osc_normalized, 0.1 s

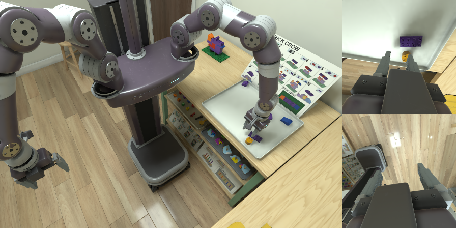R 239 -499 236, 0 0 -100, 0 -100 0, 94. L 448 312 63, -2 0 -100, 100 1 -2, 44. Base. Camera 654 -273 866, -51 32 -80, 55 83 -2

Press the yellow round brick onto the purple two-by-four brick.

[0.000, 0.000, 0.000, 0.000, 0.000, 0.000, -1.00, 0.052, -0.032, -0.012, 0.000, 0.000, 0.000, 0.07, 0.000, 0.000, 0.000]
